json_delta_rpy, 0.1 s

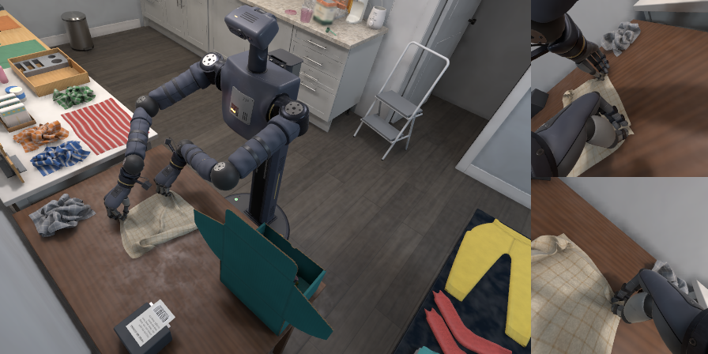R 644 -81 15, 0 5 -100, 100 7 1, 0, tips 14 37 125, 22 51 126, 4 55 125, -12 49 122, -28 50 110. L 445 -96 15, -1 -6 -100, -100 0 1, 2, tips 15 -34 125, 22 -49 125, 4 -53 125, -13 -50 122, -28 -51 109. Base. Camera 868 768 1057, -55 -44 -71, -70 71 11

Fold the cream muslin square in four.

{"right": {"thumb": {"thumb_x": 0.9, "thumb_y": -0.9, "thumb_z": 0.0}, "index": {"index_x": -0.5, "index_y": 1.7, "index_z": 0.3}}, "left": {"grip": 0.00}}
